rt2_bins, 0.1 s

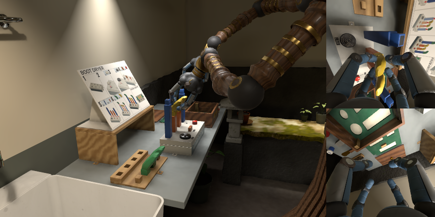R 680 -458 268, 51 -18 -84, 85 21 48, 70, tips 0 -45 178, 45 0 179, 0 44 179, -45 0 179. L 683 -42 223, 56 -5 -83, 64 66 39, 40, tips 0 31 179, 30 1 179, 1 -29 179, -30 1 179. Base. Camera 416 1149 555, 27 -92 -28, -96 -27 -3

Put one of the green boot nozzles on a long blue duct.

0 128 128 128 128 128 128 164 128 128 128 128 128 128 128 128 128 128 128 128 128 128 128 128 128 128 190 128 128 128 128 128 128 128 128 128 128 128 128 128 128 128
